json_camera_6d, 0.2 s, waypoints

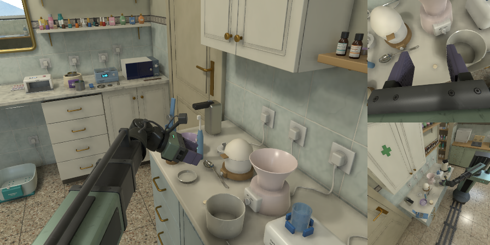R 32 97 850, 88 37 31, 15 41 -90, 56. Base. Camera 652, -3 -91 -42
{"arm": {"position": [0.032, 0.097, 0.850], "rotation": [0.458, -0.835, -0.305, 0.147, 0.409, -0.900], "gripper": 0.056}, "base": [0.000, 0.000, 0.000]}

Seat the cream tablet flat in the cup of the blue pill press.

{"arm": {"position": [0.033, 0.120, 0.861], "rotation": [0.443, -0.841, -0.310, 0.147, 0.409, -0.901], "gripper": 0.056}, "base": [0.000, 0.000, 0.000]}
